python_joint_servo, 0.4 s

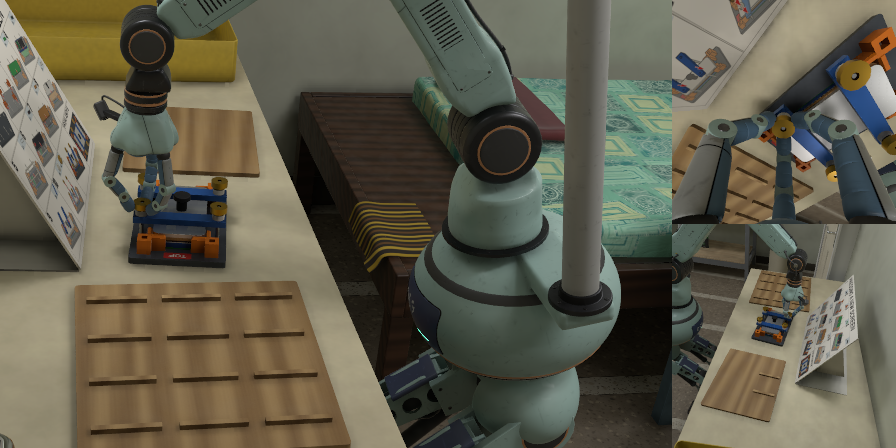R joints 5 18 99 1 52 165, 474 -41 69, 0 0 -100, -99 -16 0, 20, tips 0 -19 146, 15 9 146, -16 9 146. Torso joints 152. Base. Camera 607 1414 837, -25 -85 -47, -97 23 11
arm.servo_j([0.085, 0.319, 1.723, 0.021, 0.900, 2.885])
arm.gripper.move(0.020)
arm.move_thumb(0.000, -0.019, 0.146)
arm.move_index(0.015, 0.009, 0.146)
arm.move_middle(-0.016, 0.009, 0.146)
torso.move(0.152)
base.move(0.000, 0.000, 0.000)

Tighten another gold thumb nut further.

arm.servo_j([0.086, 0.318, 1.723, 0.022, 0.900, 2.190])
arm.gripper.move(0.030)
arm.move_thumb(0.000, -0.024, 0.147)
arm.move_index(0.020, 0.011, 0.146)
arm.move_middle(-0.021, 0.012, 0.147)
